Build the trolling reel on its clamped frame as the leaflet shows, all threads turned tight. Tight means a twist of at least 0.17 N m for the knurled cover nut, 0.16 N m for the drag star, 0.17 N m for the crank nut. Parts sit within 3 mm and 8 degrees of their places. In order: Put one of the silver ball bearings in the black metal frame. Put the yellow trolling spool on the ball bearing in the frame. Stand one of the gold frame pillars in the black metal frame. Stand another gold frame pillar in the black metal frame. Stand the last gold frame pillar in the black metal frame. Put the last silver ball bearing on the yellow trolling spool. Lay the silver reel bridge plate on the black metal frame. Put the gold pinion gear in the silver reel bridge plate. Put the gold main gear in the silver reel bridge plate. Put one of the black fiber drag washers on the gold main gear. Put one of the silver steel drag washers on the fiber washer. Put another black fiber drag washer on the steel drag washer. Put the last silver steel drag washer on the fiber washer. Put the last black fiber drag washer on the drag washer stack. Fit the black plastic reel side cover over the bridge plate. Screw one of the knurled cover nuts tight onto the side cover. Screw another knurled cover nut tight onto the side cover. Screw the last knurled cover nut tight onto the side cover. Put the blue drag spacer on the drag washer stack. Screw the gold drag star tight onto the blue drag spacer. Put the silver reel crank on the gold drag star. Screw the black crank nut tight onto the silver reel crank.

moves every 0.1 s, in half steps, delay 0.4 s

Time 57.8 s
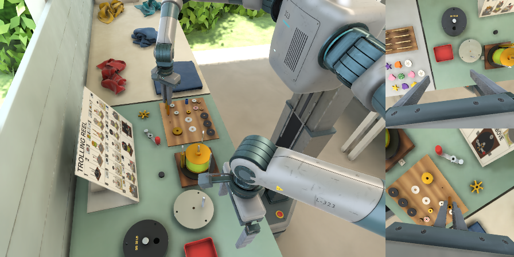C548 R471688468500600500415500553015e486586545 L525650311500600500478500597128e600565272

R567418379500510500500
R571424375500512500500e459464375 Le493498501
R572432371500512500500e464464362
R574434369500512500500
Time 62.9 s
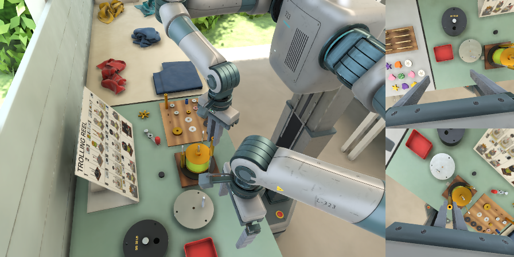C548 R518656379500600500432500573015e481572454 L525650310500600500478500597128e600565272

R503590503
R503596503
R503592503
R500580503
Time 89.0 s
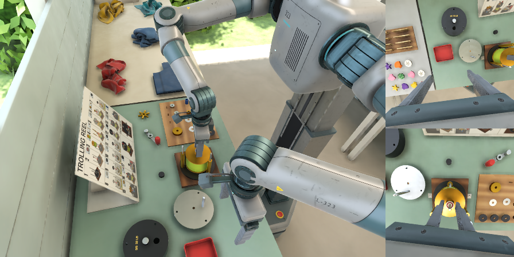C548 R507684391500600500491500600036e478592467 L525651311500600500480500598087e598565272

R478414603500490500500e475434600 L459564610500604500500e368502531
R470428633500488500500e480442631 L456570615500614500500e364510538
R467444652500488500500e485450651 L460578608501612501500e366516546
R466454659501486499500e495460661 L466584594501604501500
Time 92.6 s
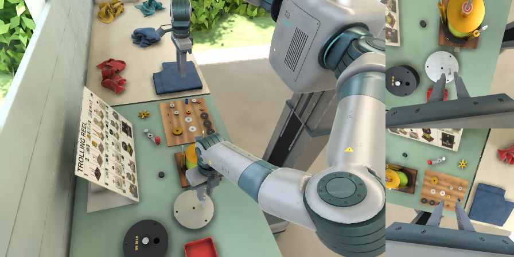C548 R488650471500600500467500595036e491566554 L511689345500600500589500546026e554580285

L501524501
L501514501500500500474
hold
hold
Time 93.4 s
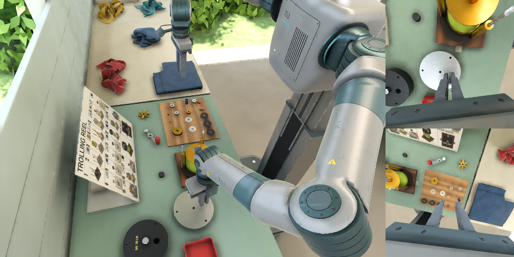C548 R488650471500600500467500595036e491566554 L511701345500600500589500546009e553587287

L503470500
L500442503
L500418508
L498392521e503444494
L495372535e492432500
L489362555e473424515
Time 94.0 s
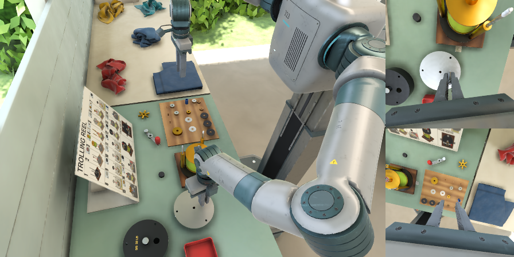C548 R488650471500600500467500595036e491566554 L511697344500600500589500546009e554585286

L485364576
L479374599
L479388616500500500500
L476408633e400448581
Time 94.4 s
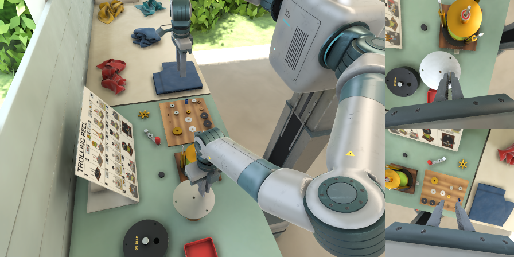C548 R488650471500600500467500595036e491566554 L511679349500600500589500546009e554575285

L474426643e391458598
L474450643e391468609
L474472634501498501500
L479496613
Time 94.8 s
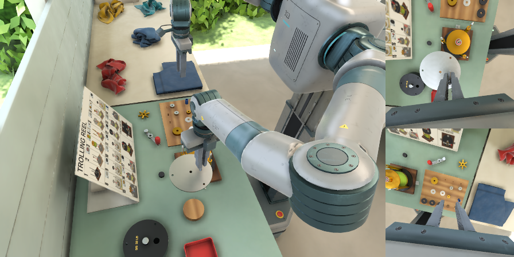C548 R488650471500600500467500595036e491566554 L507660366501600500589500546009e542565294

L483514589
L492524555
L498524527
L501516510
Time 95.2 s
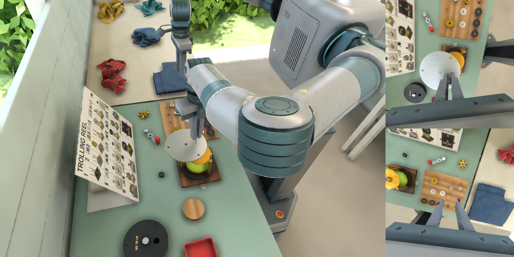C548 R488650471500600500467500595036e491566554 L502655388501600500589500547009e525561311

hold
hold
L503498500499500501500
hold
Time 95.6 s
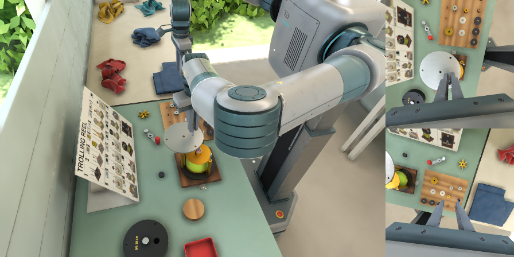C548 R488650471500600500467500595036e491566554 L501659396500600500588500547009e520565317

hold
hold
hold
L503496497
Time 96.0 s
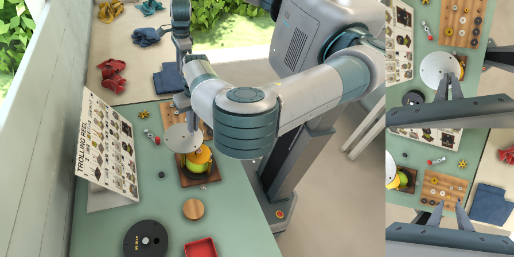C548 R488650471500600500467500595036e491566554 L501659396500600500588500547009e520565318

L504496496
hold
hold
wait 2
L511498497
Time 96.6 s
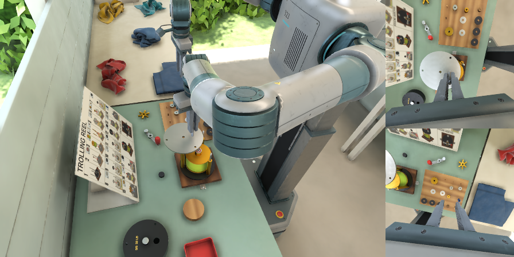C548 R488650471500600500467500595036e491566554 L501659396500600500588500547009e520565317

L524500496
L543504492
L558506491
L565506489e512504483
L564506491500502500500e510504485
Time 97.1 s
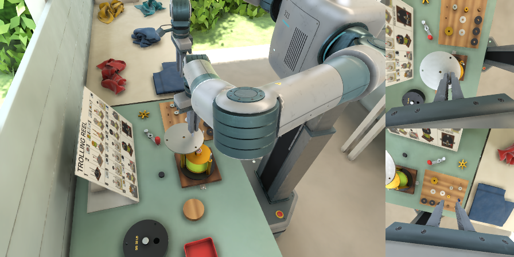C548 R488650471500600500467500595036e491566554 L502659395500600500588500547009e520565317

L551504492e507502490
L537502495
L521500496
hold
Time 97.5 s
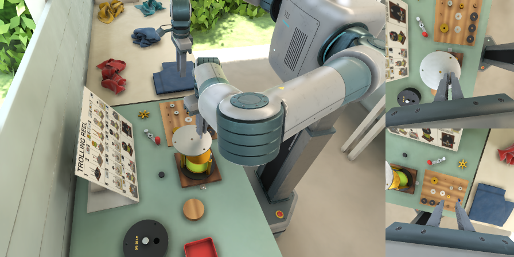C548 R488650471500600500467500595036e491566554 L511661394499600500589501547009e522566314

hold
hold
hold
L503500500
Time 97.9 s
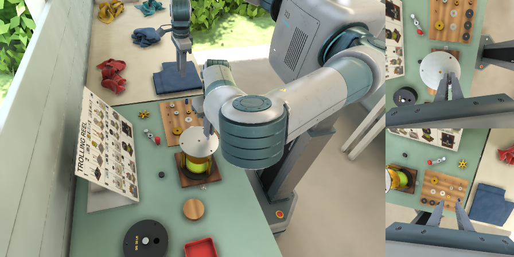C548 R488650471500600500467500595036e491566554 L516661393500600500589500546009e523566313

L503504500
L503508500
L503508500
L503506500
L503506500
L503506500
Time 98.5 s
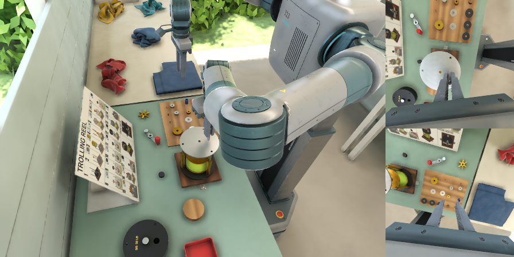C548 R488650471500600500467500595036e491566554 L516662393500600500589500546009e522567314

L503506500
L503508500
L501510499
L501512499
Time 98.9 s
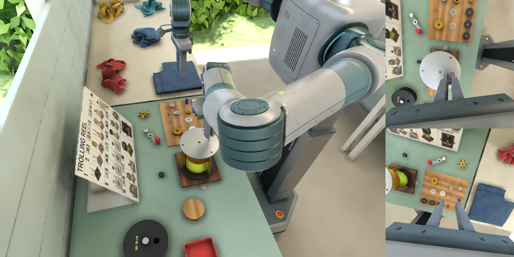C548 R488650471500600500467500595036e491566554 L516664393500600500589500546009e522568314

L501512499
L503512500
L503512500
L503512500
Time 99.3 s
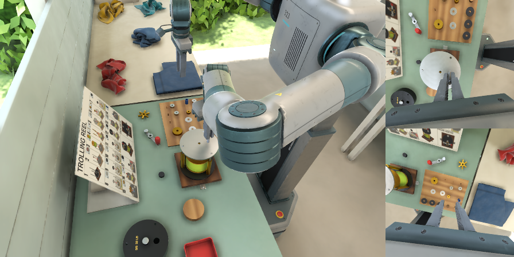C548 R488650471500600500467500595036e491566554 L516666393500600500589500546009e522570314

L504512499
L504512499
L503512500
L503512500
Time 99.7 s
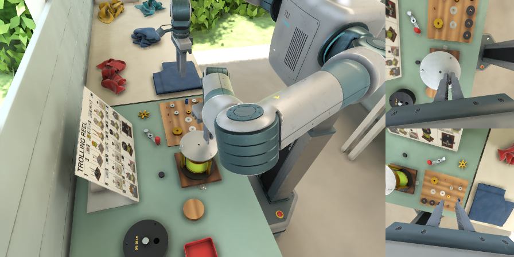C548 R488650471500600500467500595036e491566554 L516668393500600500589500546009e522572314

L503512500
L501512499
L501512499
L501512499
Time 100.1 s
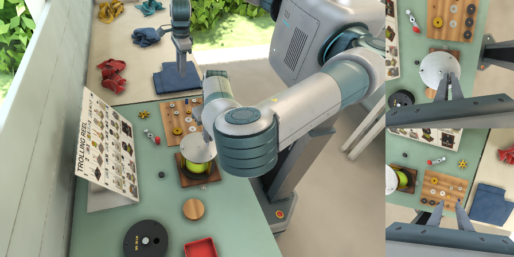C548 R488650471500600500467500595036e491566554 L516671393500600500589500546009e522574314

L503510500
L503508500
L503506500
L501506499
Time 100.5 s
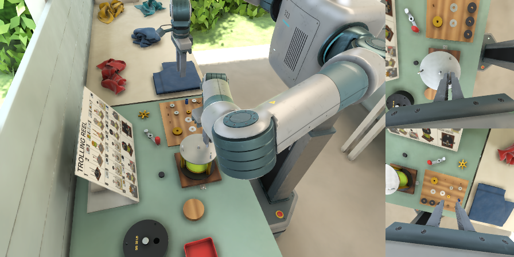C548 R488650471500600500467500595036e491566554 L516674393500600500589500546009e521576314

hold
L503496500
hold
hold
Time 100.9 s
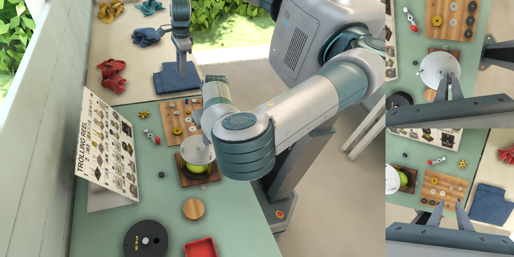C548 R488650471500600500467500595036e491566554 L516675393500600500589500546009e521577314

hold
hold
hold
L503498497500500500510
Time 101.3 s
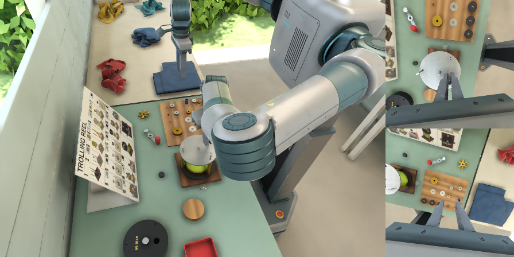C548 R488650471500600500467500595036e491566554 L516675393500600500589500546009e521577314

hold
hold
hold
R503504500500498500503 L503494500
R506516500500494500500 L503482500
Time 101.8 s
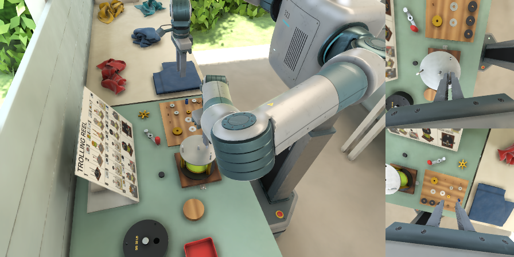C548 R488650471500600500467500595036e491566554 L516675393500600500589500546019e521577314

R510534502500488500500 L503460500
R517556503500478500500 L501434499
R523580506500468500500 L502412490
R528606506500454500500e493560493 L507398468
R532626507500444500500e493570490 L511400434
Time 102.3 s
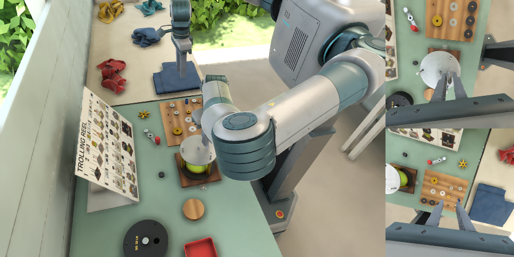C548 R488652471500600500466500594039e491567554 L516673393500600500589500546019e522575314

R535640508499434501500e495576486 L516420390
R535646508499432501500e496580484 L520448357
R531640506499436501500e495574477 L523470338
R524628505500442500500 L525484331
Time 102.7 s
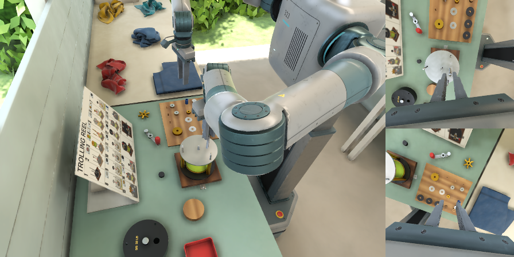C548 R491665472501600500448500586039e490576553 L516659390500600500589500546019e527564309

R514608503500454500500 L523492329
R508586503499466501500 L523498329e671516414
R504560501499480501500 L522500331e665520431
R504538501499488501500 L523502335e655524447
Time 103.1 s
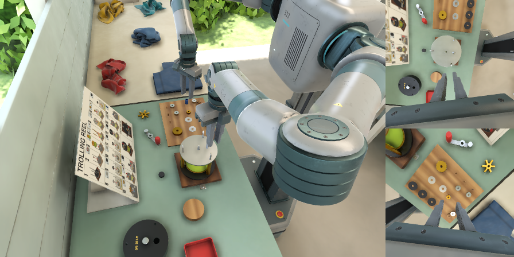C548 R496689473501600500421500561039e489589550 L519651368500600500589500546019e551560289

L523502343e636526462
R501508501 L520500357
L516498381
L512496407
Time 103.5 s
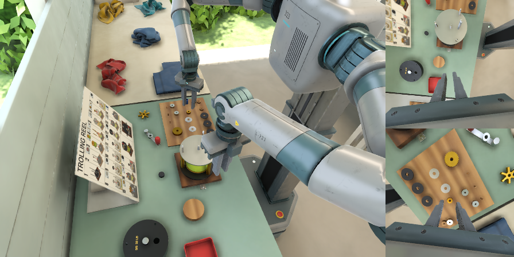C548 R498703473501600500411501545039e489595548 L522650340500600501589500546019e579564276

L509496435
L506496460
L503496480
hold
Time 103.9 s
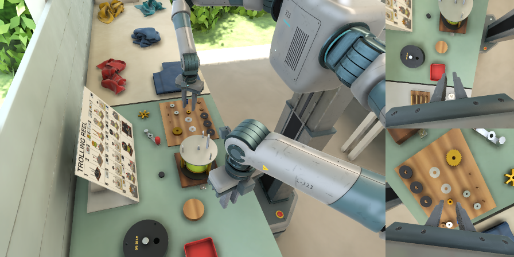C548 R498705473500600500410500543039e489596547 L525651317500600501589500546019e597568272

hold
hold
hold
hold
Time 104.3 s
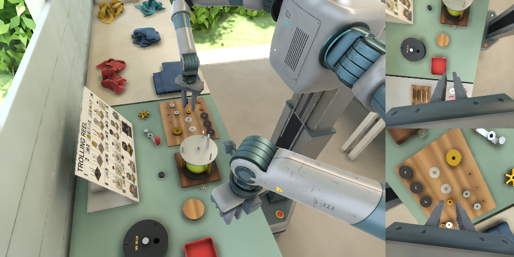C548 R498705473500600500410500543039e489596547 L526650310500600500589500546019e600569272

hold
L501498504
hold
L501498504
L501496504
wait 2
